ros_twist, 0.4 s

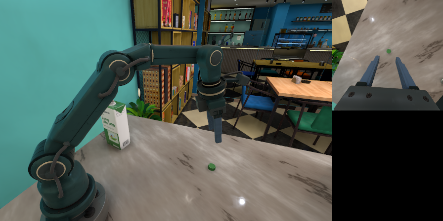R 396 -100 1137, 27 -2 -96, -51 -85 -12, 48. Camera 53 -325 1406, 52 73 -45, 82 -58 0

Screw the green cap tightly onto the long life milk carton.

twist: {linear: {x: 0.029, y: -0.001, z: -0.196}, angular: {x: -0.03, y: 0.40, z: 0.32}}
gripper: {position: 0.048}
